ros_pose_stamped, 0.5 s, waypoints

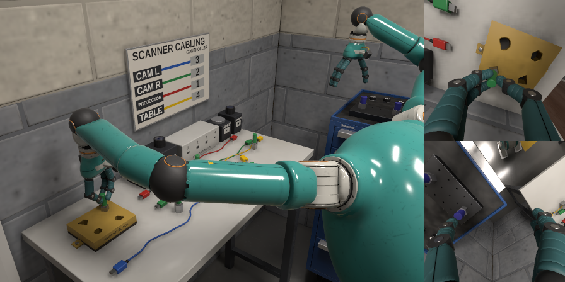R 412 -389 267, 0 1 -100, 33 94 1, 126, tips 0 -75 146, 12 74 147, -12 74 147. L 525 584 76, 5 -6 -100, -53 84 -8, 4, tips 0 11 145, 12 -10 146, -12 -12 146. Base. Camera -291 818 634, 72 -55 -44, -61 -80 0
right_pose: {position: {x: 0.4123, y: -0.3894, z: 0.2667}, orientation: {x: 0.167, y: 0.986, z: 0.003, w: 0.000}}
right_gripper: {position: 0.1261}
right_thumb: {thumb_x: 0.0000, thumb_y: -0.0749, thumb_z: 0.1456}
right_index: {index_x: 0.0115, index_y: 0.0737, index_z: 0.1467}
right_middle: {middle_x: -0.0115, middle_y: 0.0737, middle_z: 0.1467}
left_pose: {position: {x: 0.5245, y: 0.5837, z: 0.0759}, orientation: {x: -0.278, y: 0.960, z: -0.035, w: 0.017}}
left_gripper: {position: 0.0044}
left_thumb: {thumb_x: 0.0000, thumb_y: 0.0106, thumb_z: 0.1453}
left_index: {index_x: 0.0115, index_y: -0.0098, index_z: 0.1464}
left_middle: {middle_x: -0.0115, middle_y: -0.0120, middle_z: 0.1464}
base: {forward: 0.0000, left: 0.0000, turn_left: 0.000}

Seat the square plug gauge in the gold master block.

right_pose: {position: {x: 0.4126, y: -0.3894, z: 0.2664}, orientation: {x: 0.167, y: 0.986, z: 0.003, w: 0.000}}
left_pose: {position: {x: 0.5240, y: 0.5845, z: 0.0647}, orientation: {x: -0.279, y: 0.960, z: -0.035, w: 0.017}}
left_gripper: {position: 0.0000}
left_thumb: {thumb_x: 0.0000, thumb_y: 0.0030, thumb_z: 0.1422}
left_index: {index_x: 0.0115, index_y: -0.0053, index_z: 0.1448}
left_middle: {middle_x: -0.0115, middle_y: -0.0050, middle_z: 0.1434}
base: {forward: -0.0003, left: 0.0001, turn_left: 0.000}
